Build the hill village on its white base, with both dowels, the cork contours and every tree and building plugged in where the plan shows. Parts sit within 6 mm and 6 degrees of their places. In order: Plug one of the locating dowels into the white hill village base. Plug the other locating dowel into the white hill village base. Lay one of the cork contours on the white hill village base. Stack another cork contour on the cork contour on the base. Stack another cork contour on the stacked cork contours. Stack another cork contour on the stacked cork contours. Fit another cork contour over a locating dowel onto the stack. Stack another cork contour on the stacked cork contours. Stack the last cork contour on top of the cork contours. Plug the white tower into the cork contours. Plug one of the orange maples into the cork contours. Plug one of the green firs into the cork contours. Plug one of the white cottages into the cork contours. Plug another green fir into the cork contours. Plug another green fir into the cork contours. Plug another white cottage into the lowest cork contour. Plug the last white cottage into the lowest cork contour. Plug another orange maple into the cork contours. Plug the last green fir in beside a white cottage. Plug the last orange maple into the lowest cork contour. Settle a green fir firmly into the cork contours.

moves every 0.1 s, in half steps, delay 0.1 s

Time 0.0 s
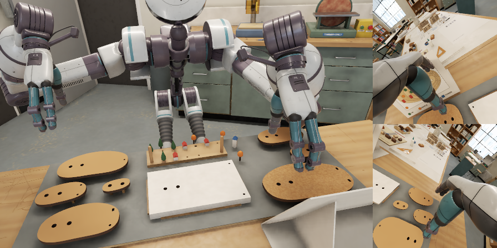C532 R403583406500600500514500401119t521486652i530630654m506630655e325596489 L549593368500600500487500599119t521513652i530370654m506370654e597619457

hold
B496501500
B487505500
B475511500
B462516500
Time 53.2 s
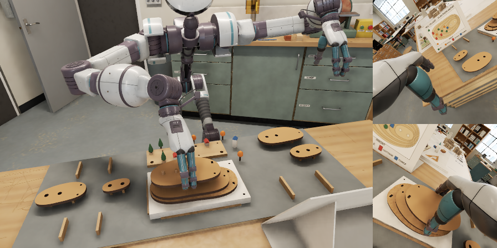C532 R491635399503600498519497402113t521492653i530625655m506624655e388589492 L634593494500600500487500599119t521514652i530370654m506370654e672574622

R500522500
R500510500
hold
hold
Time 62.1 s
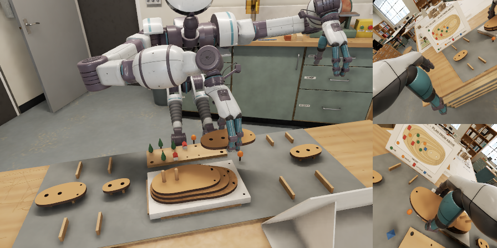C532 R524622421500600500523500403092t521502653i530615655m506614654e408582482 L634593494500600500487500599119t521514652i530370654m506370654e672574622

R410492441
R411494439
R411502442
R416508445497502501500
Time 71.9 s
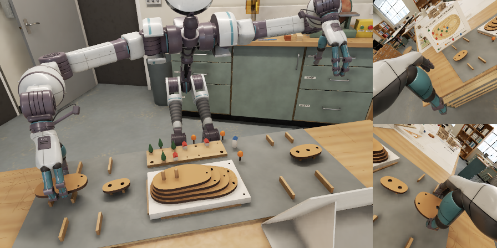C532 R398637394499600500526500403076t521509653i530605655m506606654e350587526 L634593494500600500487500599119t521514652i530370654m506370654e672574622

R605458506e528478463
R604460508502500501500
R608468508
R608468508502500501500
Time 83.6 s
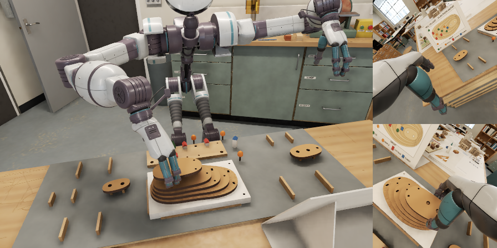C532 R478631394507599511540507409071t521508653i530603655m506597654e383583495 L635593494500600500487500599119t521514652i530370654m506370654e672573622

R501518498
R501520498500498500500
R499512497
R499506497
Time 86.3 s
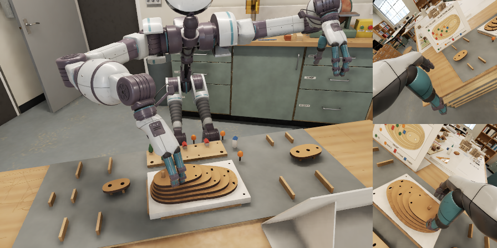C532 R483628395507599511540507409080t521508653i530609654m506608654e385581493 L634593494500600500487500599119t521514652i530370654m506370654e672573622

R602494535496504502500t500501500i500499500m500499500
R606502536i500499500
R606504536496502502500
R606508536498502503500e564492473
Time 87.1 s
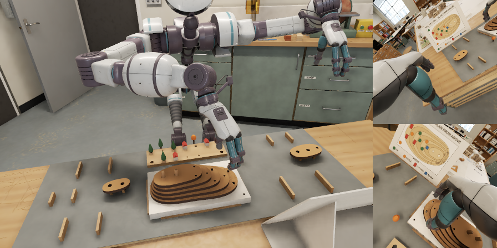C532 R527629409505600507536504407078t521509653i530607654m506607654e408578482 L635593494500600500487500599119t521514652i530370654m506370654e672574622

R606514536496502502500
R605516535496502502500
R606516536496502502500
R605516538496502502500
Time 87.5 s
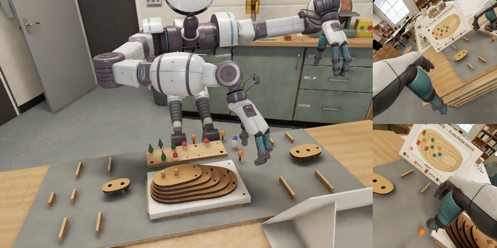C532 R549632416503600505534503406078t521509653i530607654m506607654e425578478 L634593494500600500487500599119t521514652i530370654m506370654e672574622

R605516538496504502500
R603516536
R605518535497502501500
R605520535496502502500
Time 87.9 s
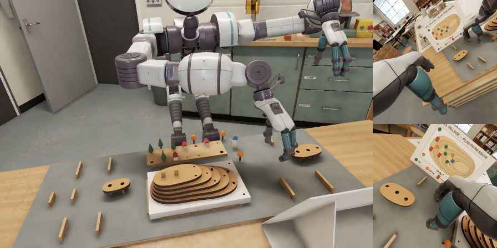C532 R571636423502600503532502405078t521509653i530607654m506607654e445579476 L634593494500600500487500599119t521514652i530370654m506370654e672574622

R602520535496502502500
R594516533496502502500
R580514528497502501500
R560512522497502501500
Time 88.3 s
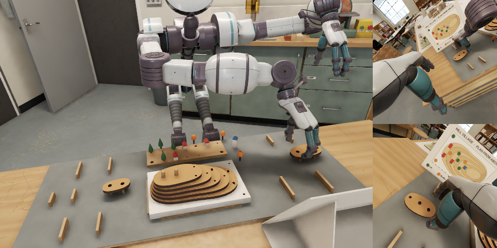C532 R592639430500600501531501405078t521509653i530607654m506607654e466580477 L635593494500600500487500599119t521514652i530370654m506370654e672574622

R543510515
R523504509
R508502503498500499500
R500500500
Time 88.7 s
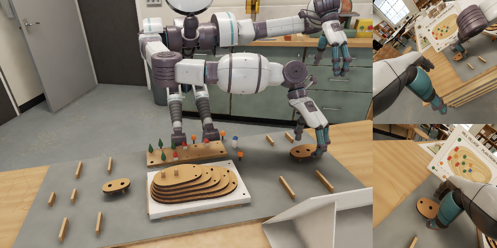C532 R600641432500600500530501405078t521509653i530607654m506607654e477581479 L635593494500600500487500599119t521514652i530370654m506370654e672574622

hold
R500502500
R499516502
R497530501500502500500
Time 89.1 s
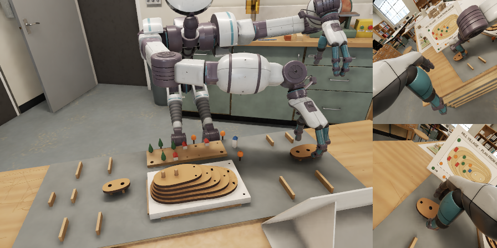C532 R600641432500600500530500405078t521509653i530607654m506607654e477581479 L634593494500600500487500599119t521514652i530370654m506370654e672574622

R497534501
R500526500
R500514500
hold
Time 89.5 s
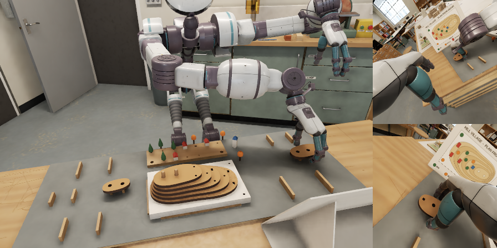C532 R600648432500600500529500404078t521509653i530607654m506607654e477584479 L634593494500600500487500599119t521514652i530370654m506370654e672574622

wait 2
Rt500504500i500496500m500497500
Rt500505500i500494500m500495500
Rt500505500m500495500
Rt500505500i500495500m500495500
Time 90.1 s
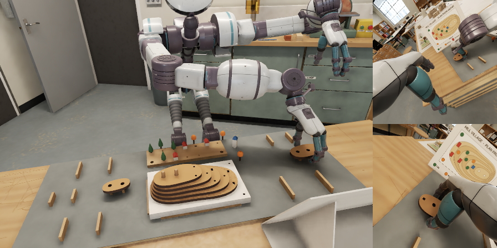C532 R599648432500600500529500404070t521513653i530603654m506604654e476585479 L634593494500600500487500599119t521514652i530370654m506370654e672574622

Rt500504500i500495500m500495500
Rt500504500i500495500m500495500
Rt500504500i500495500m500495500
Rt500499500i500501500m500495500
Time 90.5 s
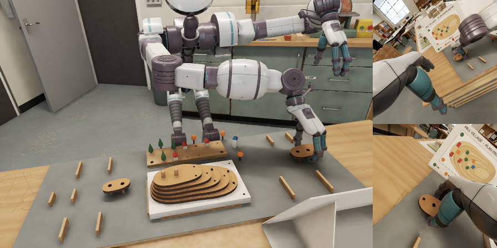C532 R599648432500600500529500404061t521516653i530597654m506598654e476585479 L634593494500600500487500599119t521514652i530370654m506370654e672574622

Rt500503500i500499500m500499500
Rt500509500i500495500
Rt501515499i500491499m500498499
Rt501515498m500496499
Rt501515498i500490499m500494499
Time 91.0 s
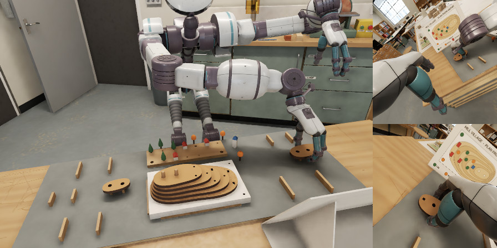C532 R599648432500600500529500404059t521518653i530597655m506598654e476585479 L634593494500600500487500599119t521514652i530370654m506370654e672574622

hold
hold
R496482499
R488462497
R465448488
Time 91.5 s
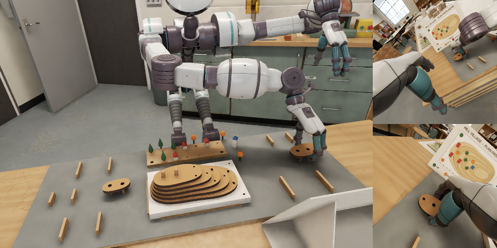C532 R599646432500600500529500404059t521518653i530597655m506597654e476584479 L635593494500600500487500599119t521514652i530370654m506370654e672574622

R437448479
R414452470
R402458467
R395466465
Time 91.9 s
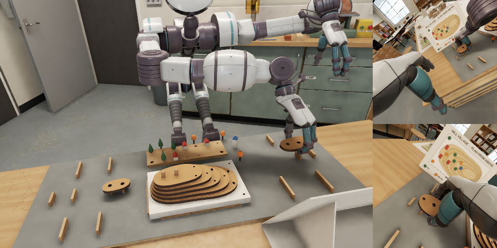C532 R585635428500600499529499404059t521518653i530597655m506597654e465578477 L634593494500600500487500599119t521514652i530370654m506370654e672573622

R395470465
R395472465
R395472465
R393476466
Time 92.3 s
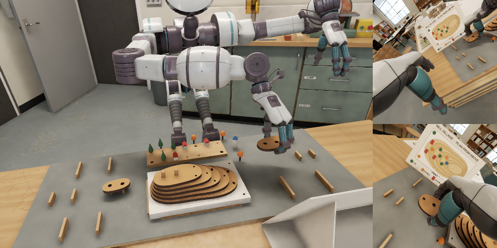C532 R563629421500600499529499404059t521518653i530597655m506597654e444575476 L635593494500600500487500599119t521514652i530370654m506370654e672573622

R393480466
R394482464
R394482464
R393484466
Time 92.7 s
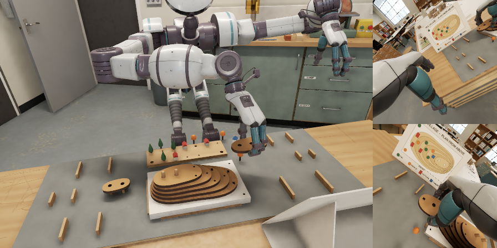C532 R540624414500600499529499404059t521518653i530597655m506597654e424573478 L634593494500600500487500599119t521514652i530370654m506370654e672573622

R393486466500498500500
R394488464
R394490464
R392494463e428498528
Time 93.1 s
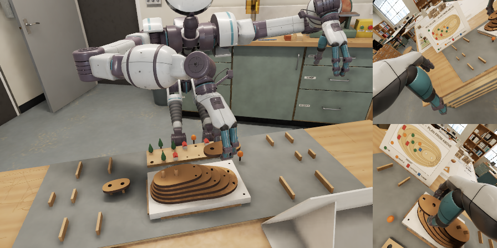C532 R518622407500600499530499405059t521518653i530597655m506597654e406573483 L634593494500600500487500599119t521514652i530370654m506370654e672573622

R391496465e428500531
R393500466e433502532
R399508467
R414516470
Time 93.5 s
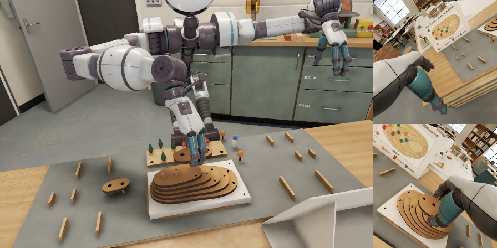C532 R495621400500600499530499405059t521518653i530597655m506597654e392574490 L634593494500600500487500599119t521514652i530370654m506370654e672573622

R431524477
R457528485
R480528494
R497518498
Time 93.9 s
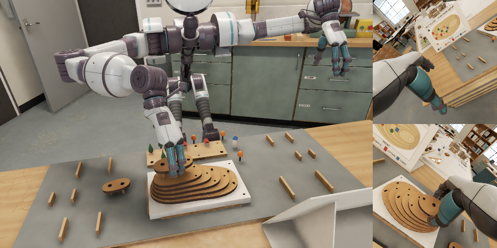C532 R482626396500600499530499405059t521518653i530597655m506597654e383577494 L634593494500600500487500599119t521514652i530370654m506370654e672573622

R500508500
hold
hold
R500506500501500498500
R500514500499498497500
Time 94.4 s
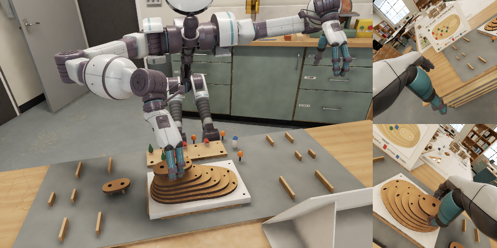C532 R482628396500600499530499405059t521518653i530597655m506597654e383578494 L634593494500600500487500599119t521514652i530370654m506370654e672573622

R500518500499498497500
R500514500
hold
R500502500
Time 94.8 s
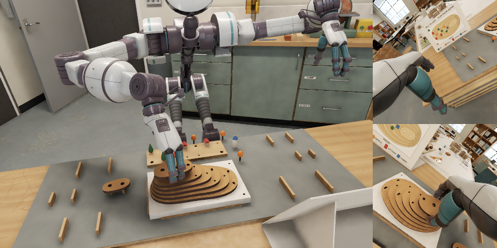C532 R482631396502600499531499405059t521518653i530597655m506597654e382580495 L634593494500600500487500599119t521514652i530370654m506370654e672573622

hold
hold
R501508498500502500500
R502516497
hold
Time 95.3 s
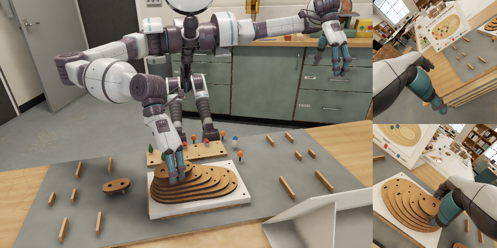C532 R482632396502600499530499405059t521518653i530597655m506597654e382580495 L634593494500600500487500599119t521514652i530370654m506370654e672573622

hold
hold
Rt500511499i499492499m501496499
R500504500t500504500i500497500m500498500
Rt500499500i500501500m500501500
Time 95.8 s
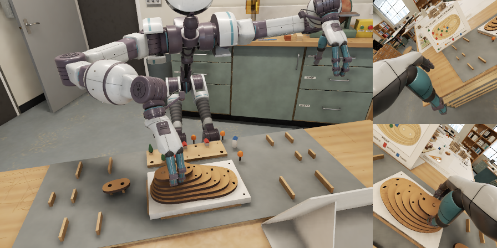C532 R482633396502600499530499405059t521518653i530597655m506597654e383581495 L634593494500600500487500599119t521514652i530370654m506370654e672573622

hold
Ri500501500
Rt500499500i500501500m500502500
Rt500498500i500503500m500504500
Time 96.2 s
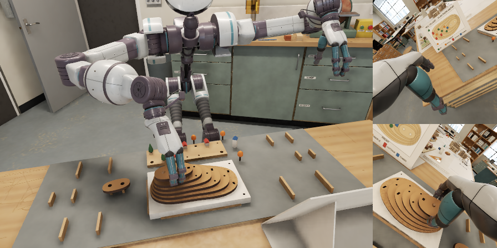C532 R482633396502600499530498405062t521516653i530598655m506597654e383581495 L634593494500600500487500599119t521514652i530370654m506370654e672573622

R500502500t500495500i500506500m500508501
Rm500509501
Rt500498500m500508501
Rm500501500
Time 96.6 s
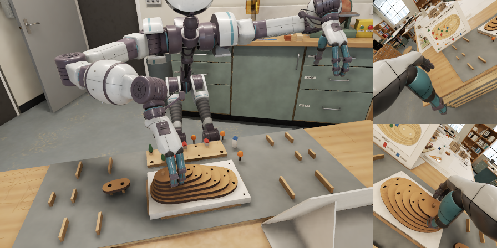C532 R482633396502600499530499405072t521512653i530603655m506604655e383581495 L634593494500600500487500599119t521514652i530370654m506370654e672573622

Rm500498500
hold
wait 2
R500484500t500503500i500497500m500497500
R496468499t500505500i500495500m500495500
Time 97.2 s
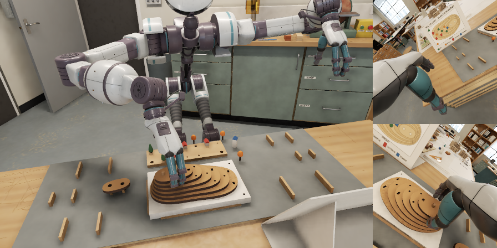C532 R482633396502600499530499405072t521511653i530604655m506605655e383581495 L634593494500600500487500599119t521514652i530370654m506370654e672573622

R472462503m500495500
R443472505t500502500i500499500m500499500e460484526
R417492504t500506500i500496500m500498500e445492538
R405512505500502500500t500501500i500499500m500499500
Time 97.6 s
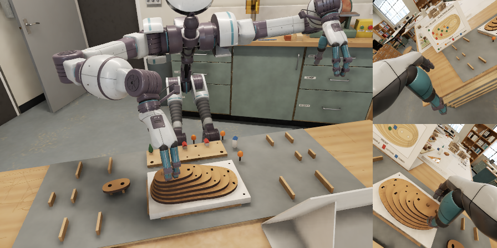C532 R477627396501600499530499405064t521516653i530600655m506600655e379578497 L635593494500600500487500599119t521514652i530370654m506370654e672573622

R399528506t500504500i500496500m500497500
R402532506502500501500t500499500i500501500m500499500
R405532505t500499500
R409534506501500503500m500501500
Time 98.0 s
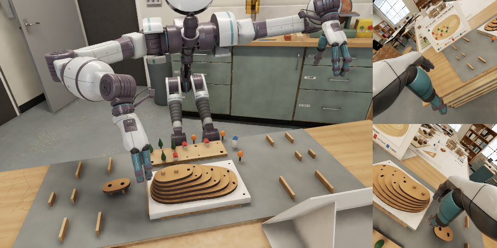C532 R456631398501600499529499404058t522519653i530597655m506598655e367580507 L634593494500600500487500599119t521514652i530370654m506370654e672573622

R417534504
R433532503e469504532
R450530502
R467524502
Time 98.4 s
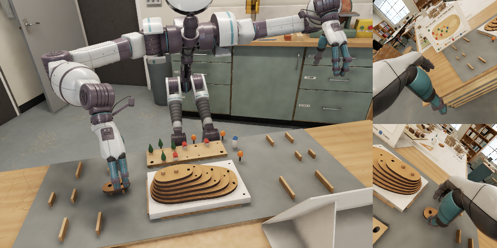C532 R439638399500600499529499404061t521518653i530598655m506599655e359583515 L634593494500600500487500599119t521514652i530370654m506370654e672573622

R483516500
hold
R500500500
hold
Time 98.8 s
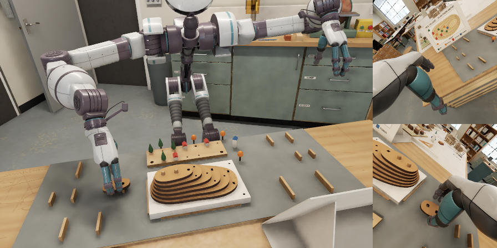C532 R435642400500600499529499404061t521518653i530598655m506599655e357584517 L634593494500600500487500599119t521514652i530370654m506370654e672573622

R500502500
R501514498
R501526498
R503530499
R500526500
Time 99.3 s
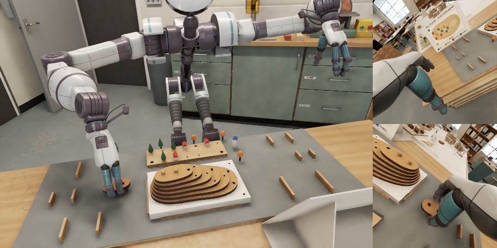C532 R435645399500600499529500404061t521518653i530598655m506599655e357584517 L634593494500600500487500599119t521514652i530370654m506370654e672573622

R500516500
hold
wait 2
Rt500504500i500496500m500496500
Rt500505500i500495500m500495500
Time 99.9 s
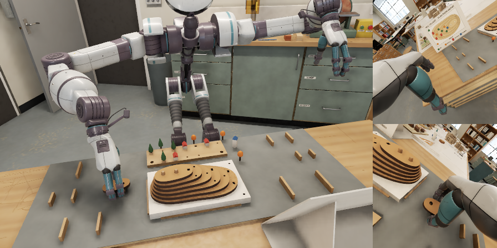C532 R435648399500600499529500404061t521518653i530598655m506599655e357586517 L634593494500600500487500599119t521514652i530370654m506370654e672573622

Rt500505500i500495500m500495500
Rt500504500i500494500m500495500
Rt500504500i500494500m500494500
Rt500504500i500494500m500494500
